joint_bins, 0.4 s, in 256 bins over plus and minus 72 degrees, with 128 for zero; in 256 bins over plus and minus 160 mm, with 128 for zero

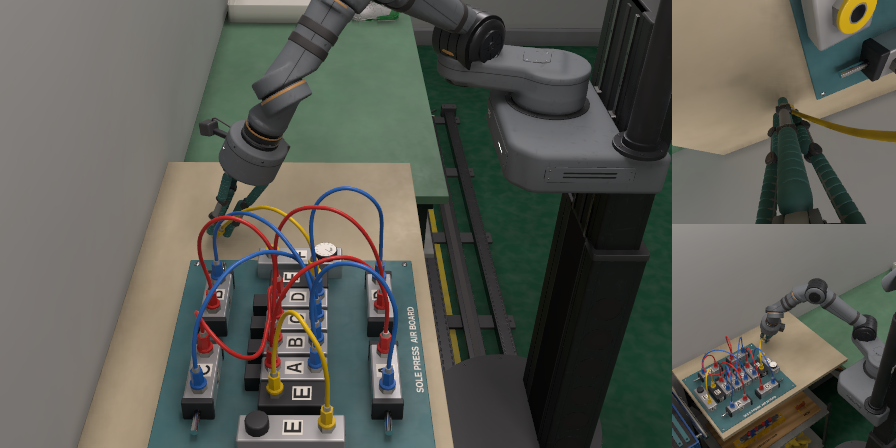R joints 15 -54 47 91 -45 35 -137, 654 207 37, 40 -5 -91, -25 95 -16, 17. Torso joints 858. Base. Camera 450 1322 853, 0 -81 -59, -100 -1 1

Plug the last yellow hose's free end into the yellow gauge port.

125 130 120 129 132 135 120 0 128 128 128 128
